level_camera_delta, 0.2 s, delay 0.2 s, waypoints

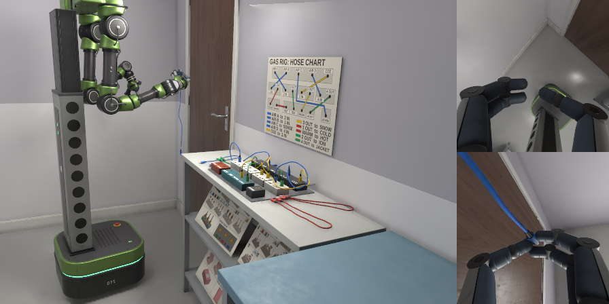R -288 64 2238, -7 -46 88, -90 -34 -25, 0, tips 0 -9 130, 12 12 132, -12 1 127. L -651 276 2477, -9 94 33, 87 24 -44, 16, tips 0 17 130, 12 -16 131, -12 -16 130. Base. Camera 1334, 1 24 97, 100 -3 0

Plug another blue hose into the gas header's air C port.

R506413498497495500501t500506498i500484487m500500499 L500500500499500499501t500500500i500501500m500501500 B500500500
